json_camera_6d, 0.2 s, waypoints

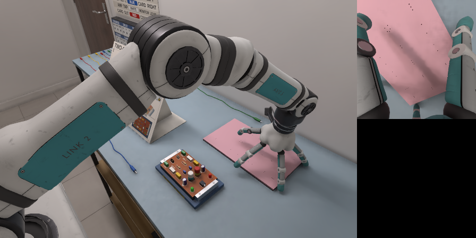R 292 127 762, -4 70 71, 63 57 -53, 158, tips 0 -117 127, 109 -35 133, 69 95 129, -69 96 129, -111 -36 130. Base. Camera 1403, -7 -79 -61
{"arm": {"position": [0.292, 0.127, 0.762], "rotation": [0.777, -0.425, 0.464, 0.628, 0.574, -0.525], "gripper": 0.158, "thumb": [0.000, -0.117, 0.127], "index": [0.109, -0.035, 0.133], "middle": [0.069, 0.095, 0.129], "ring": [-0.069, 0.096, 0.129], "little": [-0.111, -0.036, 0.130]}, "base": [0.000, 0.000, 0.000]}

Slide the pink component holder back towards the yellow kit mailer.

{"arm": {"position": [0.292, 0.130, 0.765], "rotation": [0.778, -0.427, 0.462, 0.627, 0.574, -0.526], "gripper": 0.158, "thumb": [0.000, -0.117, 0.127], "index": [0.113, -0.037, 0.128], "middle": [0.069, 0.096, 0.128], "ring": [-0.069, 0.096, 0.129], "little": [-0.113, -0.037, 0.128]}, "base": [0.000, 0.000, 0.000]}
